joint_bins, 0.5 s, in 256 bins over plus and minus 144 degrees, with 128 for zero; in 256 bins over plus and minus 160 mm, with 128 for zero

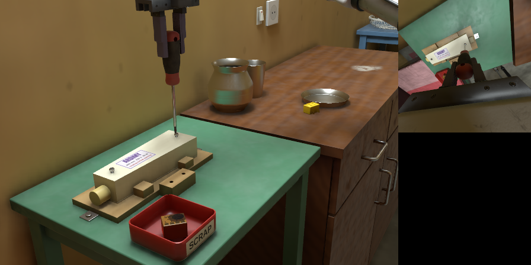R joints 29 107 -74 86 -73 106 -107, 745 152 1016, -1 0 -100, -18 -98 0, 31. Torso joints 536. Base. Camera 243 770 1179, 54 -75 -39, -82 -57 -3

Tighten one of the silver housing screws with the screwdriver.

128 128 127 129 128 127 134 50 128 128 128 128
